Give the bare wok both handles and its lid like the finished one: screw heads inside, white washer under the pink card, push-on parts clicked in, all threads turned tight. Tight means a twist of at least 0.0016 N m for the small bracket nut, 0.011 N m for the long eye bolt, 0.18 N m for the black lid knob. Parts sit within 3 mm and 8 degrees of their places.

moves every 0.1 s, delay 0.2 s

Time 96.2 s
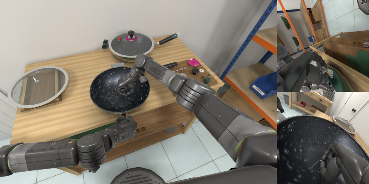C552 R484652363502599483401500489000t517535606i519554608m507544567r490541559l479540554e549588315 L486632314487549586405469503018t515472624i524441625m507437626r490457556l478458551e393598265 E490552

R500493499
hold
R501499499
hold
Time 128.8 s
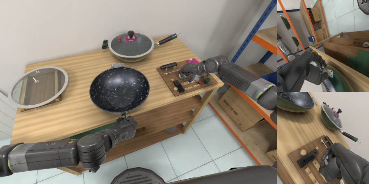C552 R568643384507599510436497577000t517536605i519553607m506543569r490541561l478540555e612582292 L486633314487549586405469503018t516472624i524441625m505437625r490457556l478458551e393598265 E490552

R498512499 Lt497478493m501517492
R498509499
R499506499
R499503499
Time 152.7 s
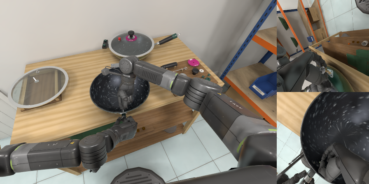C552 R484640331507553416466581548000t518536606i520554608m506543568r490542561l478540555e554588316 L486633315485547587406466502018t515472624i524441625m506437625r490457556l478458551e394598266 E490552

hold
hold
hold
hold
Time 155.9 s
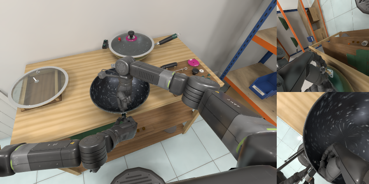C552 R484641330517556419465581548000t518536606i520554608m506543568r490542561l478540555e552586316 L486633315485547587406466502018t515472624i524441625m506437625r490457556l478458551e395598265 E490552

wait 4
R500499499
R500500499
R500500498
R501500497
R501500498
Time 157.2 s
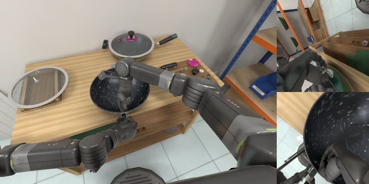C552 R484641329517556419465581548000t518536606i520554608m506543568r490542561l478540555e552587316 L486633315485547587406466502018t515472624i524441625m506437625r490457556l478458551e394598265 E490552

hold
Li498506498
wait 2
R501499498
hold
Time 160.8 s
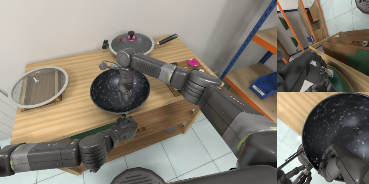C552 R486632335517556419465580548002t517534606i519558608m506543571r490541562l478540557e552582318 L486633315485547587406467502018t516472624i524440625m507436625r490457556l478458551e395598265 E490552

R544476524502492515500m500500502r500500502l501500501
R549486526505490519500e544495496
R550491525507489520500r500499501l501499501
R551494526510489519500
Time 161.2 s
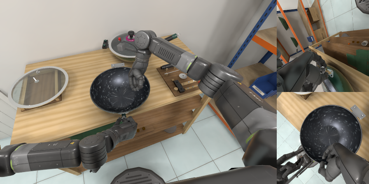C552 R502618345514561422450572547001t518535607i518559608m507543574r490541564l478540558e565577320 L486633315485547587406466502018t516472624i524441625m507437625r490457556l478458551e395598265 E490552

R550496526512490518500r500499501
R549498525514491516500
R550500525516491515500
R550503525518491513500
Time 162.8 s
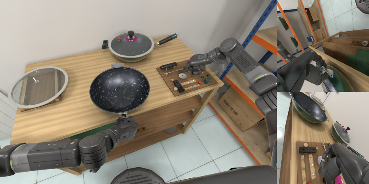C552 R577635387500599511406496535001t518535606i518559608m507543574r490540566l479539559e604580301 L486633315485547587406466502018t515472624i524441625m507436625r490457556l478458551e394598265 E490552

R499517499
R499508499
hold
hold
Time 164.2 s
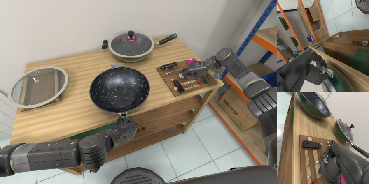C552 R577645388501599513406496535001t518535606i518559608m507543574r490540566l479539559e601585301 L486633315485547587406466502018t515472624i524441625m507436625r490457556l478458551e394598265 E490552

R499502499t500497500i500503500
R498505499
R498509500 Lt501478493m498516493
R499510500
R499510499
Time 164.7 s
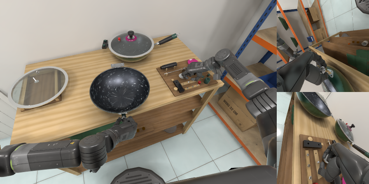C552 R576647388501599513406496535005t518533606i518561608m506543574r490540566l479539559e600585301 L486633315485547587406466502018t515472624i524441625m507436625r490457556l478458551e394598265 E490552

R499508499
R499505499
R499502499
hold
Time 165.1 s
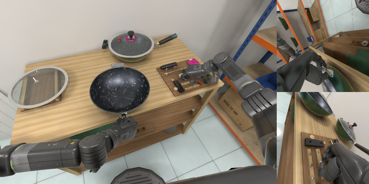C552 R576651388501599512406496535005t518532606i518562608m506543574r490540566l479539559e598587302 L486633315485547587406466502018t516471624i524440625m504437625r490457556l478458551e394598265 E490552

hold
Lt499479493
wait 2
Rt500505500i500495500
hold
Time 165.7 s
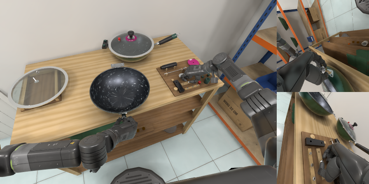C552 R576652388501599513406496535005t518532606i518562608m506543574r490540566l479539559e597587302 L486633315485547587406466502018t516471624i524440625m504437625r490457556l478458551e394598265 E490552

Ri500495500
Rt500497500i501495500
R499499499i501495500
Rt500499499i500499499
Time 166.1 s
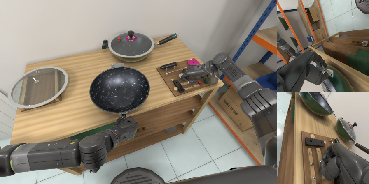C552 R576652388501599513406496535000t518536607i518557608m507543574r490540566l479539559e597587302 L486633315485547587406466502018t516471624i524440625m504437625r490457556l478458551e394598265 E490552

Rt500502498i500500498m500500497r500500498l500500498 Lt498479493
Rt500504499i500499499r500500497
R499499499m500500497r500500497l500500497
Rm500500497r500501498
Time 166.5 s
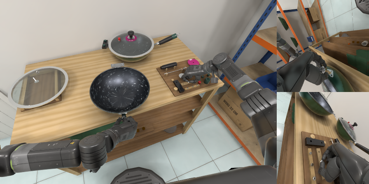C552 R576652388501599513406496535000t517535605i519554607m507543573r490540565l479539558e597587302 L486633315485547587406466502018t515471624i524440625m504437625r490457556l478458551e394598265 E490552

Ri500498499r500501498l501501498
R499500499m500500498
hold
R499499499
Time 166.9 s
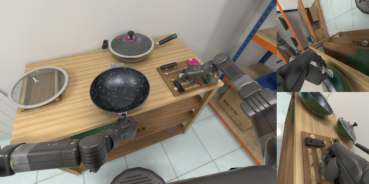C552 R576652388501599513406496535000t517536606i519554607m507543569r490541562l479540556e597587302 L486633315485547587406466502018t515471624i524440625m504436625r490457556l478458551e394598266 E490552

hold
hold
hold
hold
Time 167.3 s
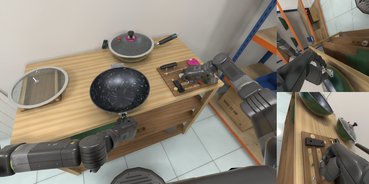C552 R576652388501599513406496535000t517536606i519553607m507544569r490541561l479540555e597587302 L486633315485547587406466502018t515471624i524440625m504436625r490457556l478458551e394598266 E490552

hold
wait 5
R499497499
R499496499 Lt498479493m501516493
R500494499
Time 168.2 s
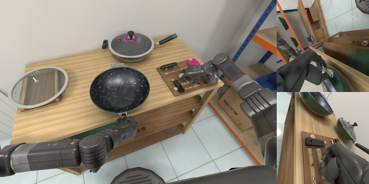C552 R576652388501599513406496535000t517536606i519553607m507544569r490541561l479540555e597587302 L486633315485547587406466502018t515471624i524440625m504436625r490457556l478458551e394598266 E490552

R500492499
R499489500
R499486499
R499484499
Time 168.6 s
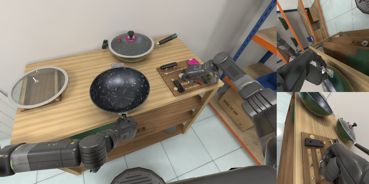C552 R576650388501599513406496535000t517536606i519554607m507544569r490541561l479540555e598587302 L486633315485547587406466502018t514471624i524440625m506436626r490457556l478458551e394598265 E490552

R499483499
R499485499
R499488499
hold
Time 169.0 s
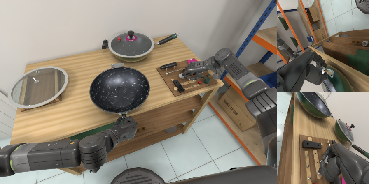C552 R576645388501599513406496535000t517536606i519554607m507544569r490541561l479540555e600585301 L486633315485547587406466502018t514471624i524441625m506436626r490457556l478458551e394598265 E490552

hold
hold
hold
hold
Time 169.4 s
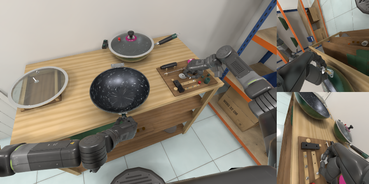C552 R576642388501599513406496535000t517536606i519554607m507544569r490541561l479540555e601584301 L486633315485547587406466502018t514471624i524441625m506436626r490457556l478458551e394598265 E490552

hold
hold
R499494499
R499490499
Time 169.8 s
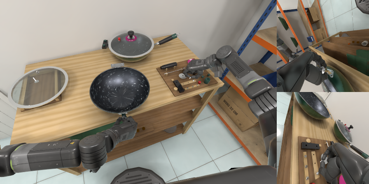C552 R576642388501599513406496535000t517536606i519554607m507544569r490541561l479540555e601584301 L486633315485547587406466502018t514471624i524441625m506436626r490457556l478458551e394598265 E490552

R500485499 Lt500479493i499505499m500517492
R500481499
R497477498499500500500
R493474496497501501500
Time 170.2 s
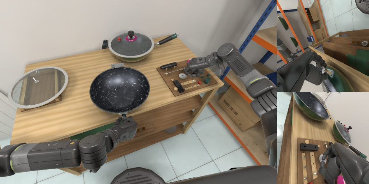C552 R576638388501599513406496535000t517536606i519554607m507544569r490541561l479540555e602583300 L486633315485547587406466502018t514472624i524441625m506436626r490457556l478458551e394598265 E490552

R485475491493502502500
R478478487489503504500
R473483485485504504500
R470486484484504504500
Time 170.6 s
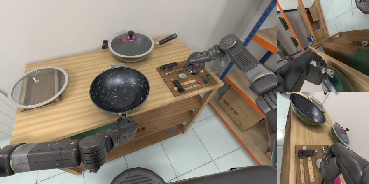C552 R571628384498600503407497538000t517536606i519554607m507544569r490541561l479540555e604580301 L486633315485547587406466502018t514472624i524441625m507436626r490457556l478458551e394598265 E490552

R469487484484504503500e493495508 Lt501479493
R469489483484504502500
R469489483484504501500
R468490482484504500500
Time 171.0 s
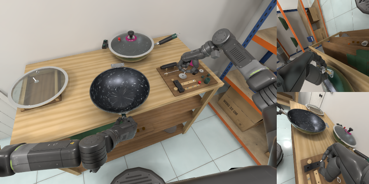C552 R560623378494598483410501543000t517536606i519554607m507544569r490541561l479540555e602579303 L486633315485547587406466502018t514472624i524441625m507436626r490457556l478458551e394598265 E490552

R468490483484504498500
R468492483484505497500
R468493483485505497500
R468493482485505496500
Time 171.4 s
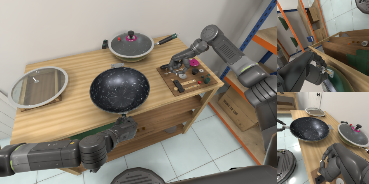C552 R547619370493592461412513547000t517536606i519554607m507544569r490541561l479540555e598578307 L486633315485547587406466502018t515472624i524440625m507436626r490457556l478458551e394598265 E490552

R467494482485505494500
R468495482486505493500
R468496482487505492500
R468498481487505491500t501503499i500498500r500500499e482497509
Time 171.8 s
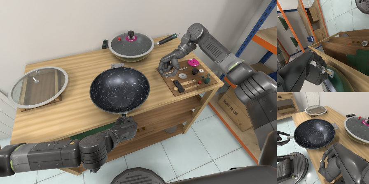C552 R534617363495582443418529548000t517536606i519554607m507544569r490541561l479540555e591578311 L486633315485547587406466502018t515472624i524440625m507436626r490457556l478458551e394598265 E490552

R467498482488506491500 Lt502479493
R468498482489506490500
R468500481489506489500
R469500482490506488500
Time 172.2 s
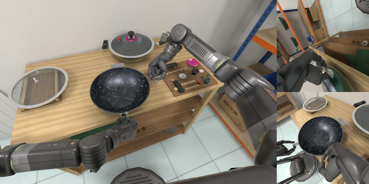C552 R521616355500570429427548548000t518536606i519554608m507543569r490541561l479540555e584578315 L486633315485547587406466502018t515472624i524440625m507436625r490457556l478458551e394599265 E490552

R469501482491506487500
R470502482492506487500
R470503482493506487500
R471503483494507487500
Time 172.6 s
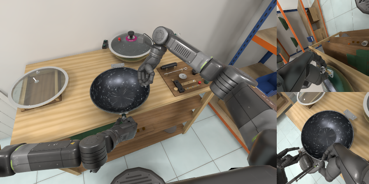C552 R508616347505559419441567545000t518536606i519554609m507543569r490541561l479540555e574578318 L486633314485547587406466502018t516472624i524440625m507436625r490457556l478458551e394599265 E490552

R472503483495506487500
R473505484496506487500
R476509485497505489500e477498503
R478512486498504491500e480497502
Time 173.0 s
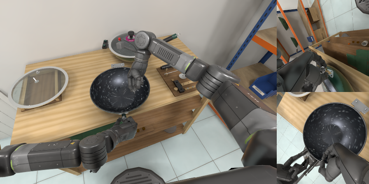C552 R496618340508550414459580543000t518536606i519554609m507543569r490541561l479540555e563578320 L486633314485547587406466502018t516472624i524440625m507436625r490457556l478458551e394599265 E490552

R481516488499503494500e483497502
R484517491
R487519492500501499500
R488519493
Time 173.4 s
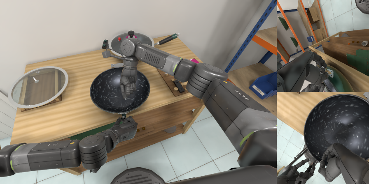C552 R487623335509547412471586543000t518536606i519554609m507543569r490541561l479540555e554577321 L486633314485547587406466502018t516472624i524440625m507436625r490457556l478458551e395598265 E490552

R489517494t500502499i501497498
R491516494
R493513494
R495511493
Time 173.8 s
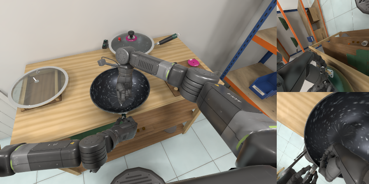C552 R482631333509547412472586543000t518536606i519554608m507543569r490541561l479540555e549580319 L486633314485547587406466502018t516472624i524440625m507436625r490457556l478458551e395598265 E490552

R498507492
R500505492
R501502495
R501501496
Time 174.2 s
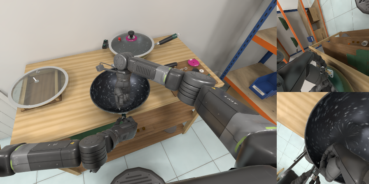C552 R480636330509547412472586543000t517536606i519554608m507543569r490541561l479540555e548583318 L486633314485547587406466502018t516472624i524440625m507436625r490457556l478458551e395598265 E490552

hold
hold
hold
hold
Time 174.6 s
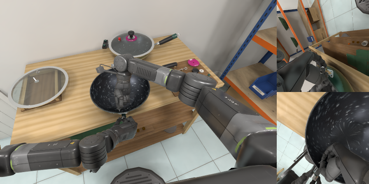C552 R480636329509547412472586543000t517536606i519554608m507543569r490541561l479540555e548584317 L486633314485547587406466502018t516472624i524440625m507436625r490457556l478458551e395598265 E490552

hold
hold
hold
hold
Lt500479493m499517491
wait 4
R502499499
hold
hold
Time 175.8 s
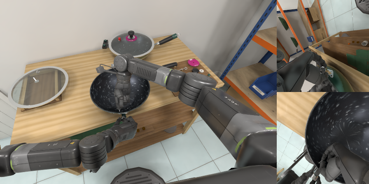C552 R480636329509547412472586543000t517536606i519554608m507543569r490541561l479540555e548584318 L486633315485547587406466502018t516472624i524440625m507437625r490457556l478458551e395598265 E490552

hold
R501500498
R502501497499501501500
R502501496499502501500
R502500496499502501500
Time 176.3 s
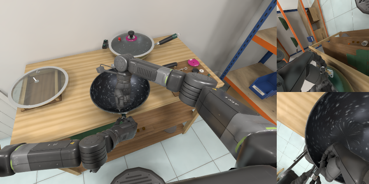C552 R480637329509547412472586543000t517536606i519554608m507543569r490541561l479540555e549584317 L486633314485547587406466502018t516472624i524440625m507437625r490457556l478458551e395598265 E490552

hold
hold
hold
hold
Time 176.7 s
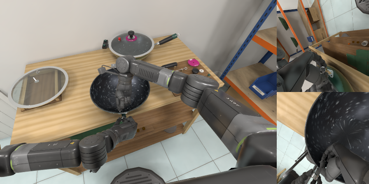C552 R481637328506546411472586542000t517536606i519554608m507543569r490541561l479540555e551585317 L486633314485547587406466502018t516472624i524440625m507437625r490457556l478458551e394598265 E490552

R501499499
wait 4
R500499499
hold
R499499499
R500499499
R500499498
R501499497
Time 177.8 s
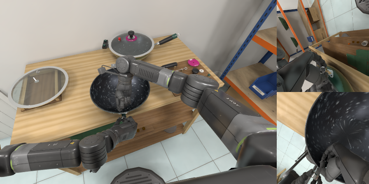C552 R480637328506546411472586542000t517536606i519554608m507543569r490541561l479540555e550585317 L486633314485547587406466502018t516472624i524440625m507437625r490457556l478458551e395598265 E490552

hold
hold
hold
hold
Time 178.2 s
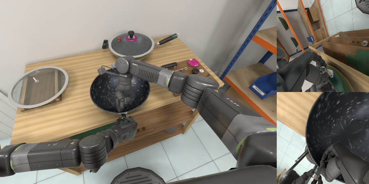C552 R480637327506546411472586542000t517536606i519554608m507543569r490541561l479540555e551585317 L486633314485547587406466502018t516472624i524440625m507437625r490457556l478458551e395598265 E490552

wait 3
R501500499
R501500498
R501500497
R501500497
hold
hold
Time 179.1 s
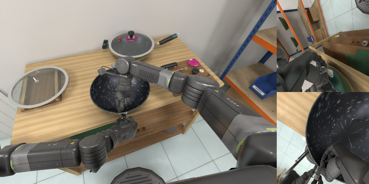C552 R480637326506546411472586542000t517536606i519554608m507543569r490541561l479540555e551586317 L486633314485547587406466502018t516472624i524440625m507437625r490457556l478458551e395598265 E490552

Lt499479493m498517492
hold
hold
Li500505498m501516493
